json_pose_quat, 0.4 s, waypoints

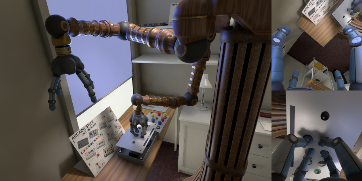R 435 91 972, 0 -1 -100, 84 -54 0, 35, tips 0 -27 177, 19 1 177, 1 27 177, -17 -1 177. L 526 489 1449, 0 0 -100, 0 -100 0, 195, tips 0 110 179, 110 0 179, 0 -110 179, -110 0 179. Base. Camera -27 914 1722, 45 -80 -39, -88 -47 -7
{"right": {"position": [0.435, 0.091, 0.972], "rotation": [0.004, 0.876, 0.482, -0.003], "gripper": 0.035, "thumb": [0.000, -0.027, 0.177], "index": [0.019, 0.001, 0.177], "middle": [0.001, 0.027, 0.177], "ring": [-0.017, -0.001, 0.177]}, "left": {"position": [0.526, 0.489, 1.449], "rotation": [0.000, -1.000, 0.000, 0.001], "gripper": 0.195, "thumb": [0.000, 0.110, 0.179], "index": [0.110, 0.000, 0.179], "middle": [0.000, -0.110, 0.179], "ring": [-0.110, 0.000, 0.179]}, "base": [0.000, 0.000, 0.000]}

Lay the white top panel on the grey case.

{"right": {"position": [0.435, 0.091, 0.966], "rotation": [0.000, 0.876, 0.482, 0.000], "gripper": 0.020, "thumb": [0.001, -0.010, 0.168], "index": [-0.004, -0.004, 0.163], "middle": [-0.003, 0.001, 0.162], "ring": [0.005, 0.004, 0.164]}, "left": {"position": [0.526, 0.487, 1.449], "rotation": [0.001, -1.000, 0.000, 0.000]}}
